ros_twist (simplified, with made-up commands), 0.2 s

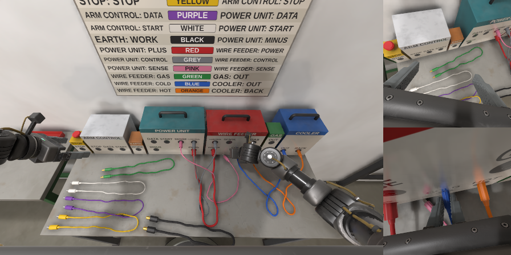R 563 -237 57, 50 -1 -86, -1 -100 0, 14. L 441 415 315, 50 -28 -82, -48 -88 0, 110. Base. Head 0 51. Camera 127 0 820, 62 0 -78, 0 -100 0

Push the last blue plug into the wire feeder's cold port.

right_twist: {linear: {x: 0.026, y: 0.002, z: 0.001}, angular: {x: 0.00, y: 0.00, z: 0.00}}
right_gripper: {position: 0.000}
left_twist: {linear: {x: 0.000, y: 0.000, z: 0.000}, angular: {x: 0.00, y: 0.00, z: 0.00}}
left_gripper: {position: 0.110}
cmd_vel: {linear: {x: -0.002, y: 0.000}, angular: {z: 0.00}}
head: {pan: 0.00, tilt: 0.00}
